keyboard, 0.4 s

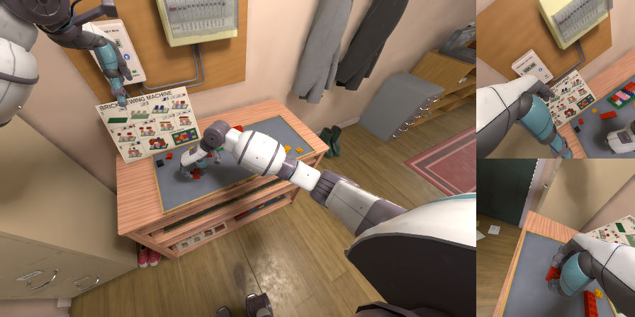R -192 652 432, -1 100 0, -100 -1 -5, 25, tips 21 37 153, 34 82 154, 9 82 154. L -324 248 457, 0 100 0, 33 0 -94, 119, tips 22 14 152, 30 -130 154, 6 -130 154. Camera 1497, 0 78 62, 100 0 0

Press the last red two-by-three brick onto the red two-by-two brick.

R> d20 r17 w59 e17 x15
